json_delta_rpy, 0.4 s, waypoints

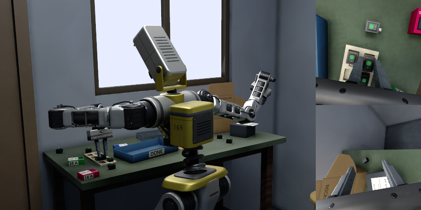R 88 -836 216, 45 -55 -71, -87 -9 -49, 60. L 368 128 52, -20 5 -98, 24 97 0, 23. Base. Camera -998 1183 557, 68 -72 -16, -73 -68 -3

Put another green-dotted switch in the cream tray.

{"right": {"position": {"x": -5.6, "y": 3.0, "z": -6.0}, "rotation": {"roll": 1.0, "pitch": -0.7, "yaw": -0.6}}, "left": {"position": {"x": 1.5, "y": 1.4, "z": -8.0}, "rotation": {"roll": 0.0, "pitch": -0.2, "yaw": -0.1}, "grip": 0.14}, "base": {"forward": 0.3, "left": 0.1, "turn_left": 0.1}}
